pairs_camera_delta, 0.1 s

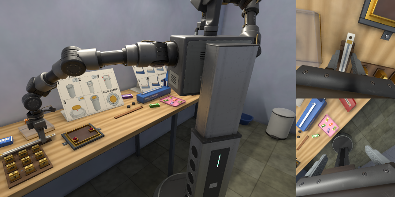R 380 -389 1147, -1 92 39, 97 -9 23, 110. L -553 207 880, -1 92 39, 71 28 -65, 34. Base. Camera 563, 1 -92 -39

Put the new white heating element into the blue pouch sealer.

R: position x=+0 y=+0 z=+0 | L: position x=+0 y=+0 z=+0 rotation rx=+0.0 ry=+0.0 rz=+0.1 | base forward=+0 left=+0 turn_left=+0.0
